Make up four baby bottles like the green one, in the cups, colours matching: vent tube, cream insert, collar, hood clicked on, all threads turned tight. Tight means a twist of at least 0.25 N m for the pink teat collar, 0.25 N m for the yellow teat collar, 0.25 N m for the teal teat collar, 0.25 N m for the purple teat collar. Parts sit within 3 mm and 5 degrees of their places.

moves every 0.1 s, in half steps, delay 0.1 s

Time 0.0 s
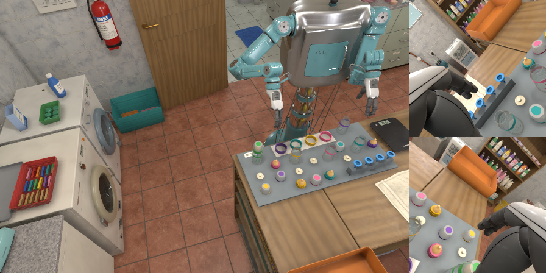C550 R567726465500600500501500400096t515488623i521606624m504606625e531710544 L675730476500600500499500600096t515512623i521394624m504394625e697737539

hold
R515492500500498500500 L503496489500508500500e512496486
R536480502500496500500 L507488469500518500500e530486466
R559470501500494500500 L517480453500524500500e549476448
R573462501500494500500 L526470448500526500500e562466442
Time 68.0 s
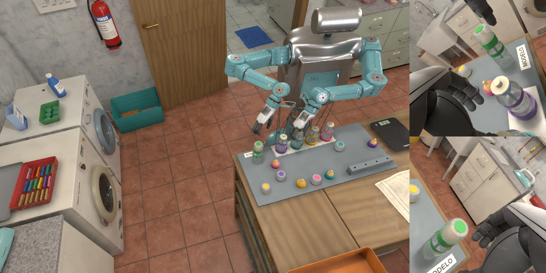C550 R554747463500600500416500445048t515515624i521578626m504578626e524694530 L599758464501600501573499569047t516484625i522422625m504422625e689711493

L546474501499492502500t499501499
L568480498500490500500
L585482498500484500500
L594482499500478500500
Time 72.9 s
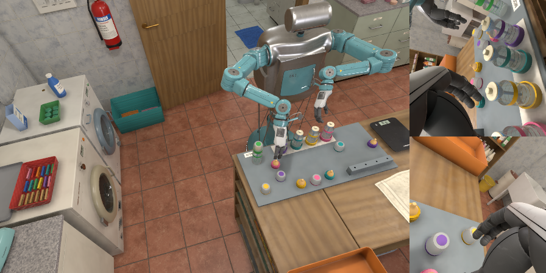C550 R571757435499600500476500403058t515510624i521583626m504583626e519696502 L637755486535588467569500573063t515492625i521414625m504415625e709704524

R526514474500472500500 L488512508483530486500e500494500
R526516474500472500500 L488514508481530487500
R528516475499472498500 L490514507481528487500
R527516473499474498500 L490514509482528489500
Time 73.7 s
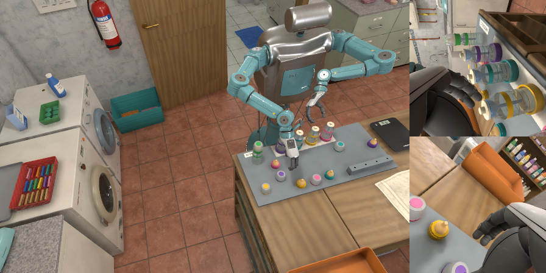C550 R583765423499600500520500402058t515510624i521583626m504583626e528701497 L631761488525565428594500533063t515492625i521414625m504415625e711707525

R537526462499472498500e546518478 L486520508479528494500
R540530461499474498500 L486526508480528496500
R540534461498476501500 L488528508480526497500e511528507
R537536464498480501500 L491530505483522499500e511528507
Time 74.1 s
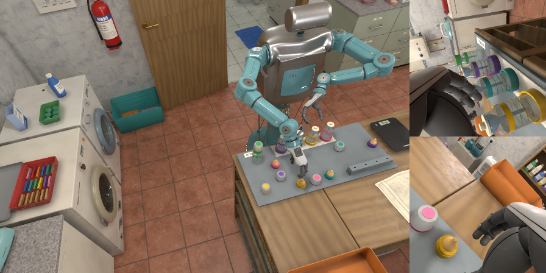C550 R591770415500600501536501407058t515510624i521583626m504583626e539707492 L627765489513554417599500515063t515492625i521414625m504415625e713712526

R529532471500484500500 L495530504487516500500e508528506
R517528480500490500500 L497532503494508500500
R510524491498494501500 L498532501
R503514497 L500520500
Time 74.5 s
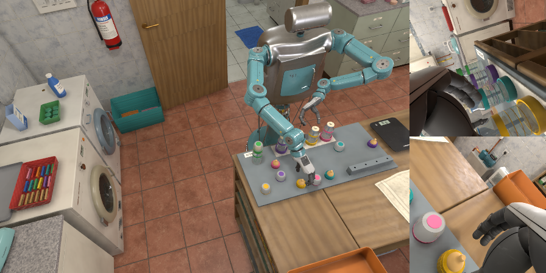C550 R596777410500600501546501411058t515510624i521583626m504583626e547713490 L626772490505547412600500506063t515492625i521414625m504415625e714719527

L501508502
hold
hold
R502516499 L499508484
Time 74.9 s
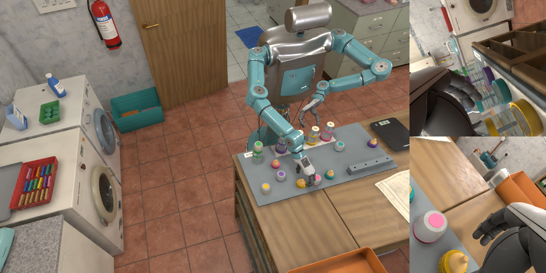C550 R597778410500600500546500411058t515510624i521583626m504583626e547714490 L626773490505547412600500506063t515492625i521414625m504415625e714720527

R501532498 L500516466
R502548499 L501522454
R500554500t500504500i500498500m500497500 L502526449t500497500i500503500m500503500
R498548501t500506500i500495500m500495500 L501524454t500494500i500506500m500505500e491504497
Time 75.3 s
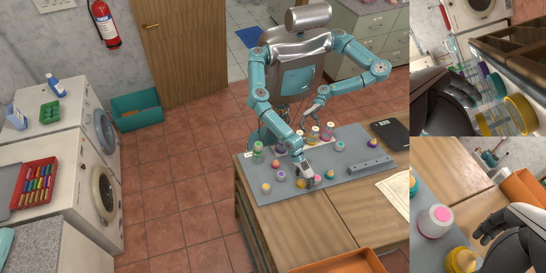C550 R597789410499600500546500411055t515512624i521582626m504582626e550719490 L626779480505547412600500506060t515491625i521416625m504416625e713722527

R500536500t500506500m500495500 L502518464
R500518500t500505500i500495500m500494500 L503508480t500495500i500505500m500505500
Rt500504500i500495500m500494500 L500504494t500496500i500505500m500505500
R500500500t500504500i500494500m500494500 Lt500496500i500505500m500505500
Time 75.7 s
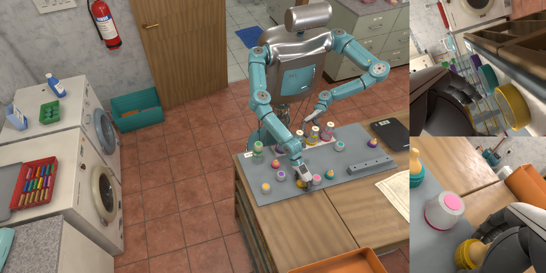C550 R597792410500600500546500411044t515517624i521576626m504575626e552722491 L627780476505547412600500506049t516486625i521421625m504422625e712722527

Rt500499500i500494500m500494500 Lt500501500i500499500m500505500
Rt500504499i500497499m500499499 Li500499500m500505500
R500498500500498500500t501513498i500494499m500497499 Lt500495500i500503500m500501500
R501480502500496500500t501522496i499490498m501496498 Lt501485498i499509499m501502499
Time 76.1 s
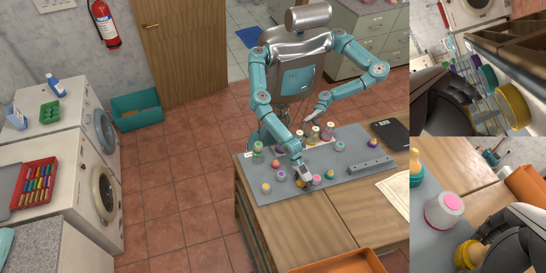C550 R597792410500600500547500412041t515517624i521573625m504573625e552722491 L627780476505547412600500506048t515487625i521422625m504425625e712722527

R502460506500492500500t501522495i499488497m501494498 Lt501478496i499514498m501504498
R511442522500482500500t501522496i499485497m501492498 Lt501478496m500506498
R520436540500472500500m500491498e455456503 Lt501479496i500515497m500509498
R524442551500466500500e456460505 Li500516497
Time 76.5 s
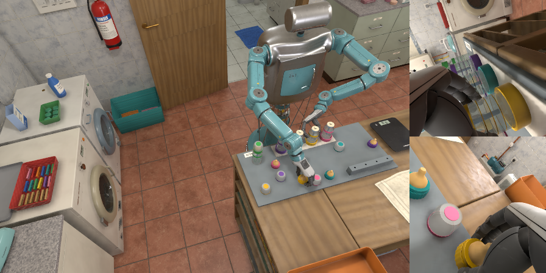C550 R599781414499600499557500418039t515519624i521573626m504573625e545716491 L627780476505547412600500506045t515483624i521423625m504424625e712722527

R525454555502462499500t502522495
R524462551502460499500
R523468548502460499500
R519474544502460499500
